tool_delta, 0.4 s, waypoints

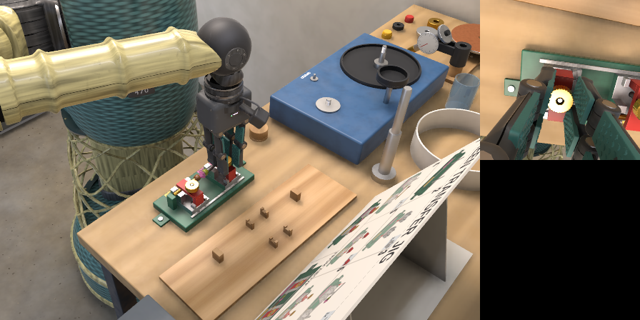R -22 623 672, 0 100 1, -78 1 -63, 21. Camera 697, 1 68 73, 100 -1 0

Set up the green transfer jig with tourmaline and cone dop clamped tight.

R500501500499500600491
